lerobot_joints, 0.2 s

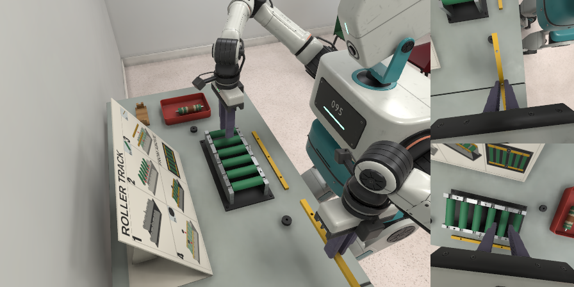R joints 131 35 -114 108 -58 83 57, 403 -143 909, 0 0 -100, 11 -99 0, 34. L joints 132 73 -101 130 -61 104 -28, 294 293 921, -1 0 -100, -100 -4 1, 12. Torso joints 204. Base. Camera 588 497 1495, -16 -70 -70, -97 25 -3
{"right_j1.pos": 130.9, "right_j2.pos": 34.9, "right_j3.pos": -113.9, "right_j4.pos": 107.7, "right_j5.pos": -58.1, "right_j6.pos": 82.5, "right_j7.pos": 57.1, "right_grip.pos": 26, "left_j1.pos": 132.1, "left_j2.pos": 73.2, "left_j3.pos": -101.3, "left_j4.pos": 130.2, "left_j5.pos": -61.4, "left_j6.pos": 104.3, "left_j7.pos": -28.3, "left_grip.pos": 10, "t1.pos": 203.5, "forward.pos": 0.0, "left.pos": 0.0, "turn_left.pos": 0.0}

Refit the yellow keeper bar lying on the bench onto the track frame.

{"right_j1.pos": 130.9, "right_j2.pos": 34.8, "right_j3.pos": -109.5, "right_j4.pos": 111.4, "right_j5.pos": -57.3, "right_j6.pos": 84.5, "right_j7.pos": 45.0, "right_grip.pos": 23, "left_j1.pos": 132.1, "left_j2.pos": 73.1, "left_j3.pos": -101.3, "left_j4.pos": 130.1, "left_j5.pos": -61.3, "left_j6.pos": 104.3, "left_j7.pos": -28.3, "left_grip.pos": 0, "t1.pos": 203.3, "forward.pos": -0.2, "left.pos": 0.0, "turn_left.pos": 0.0}
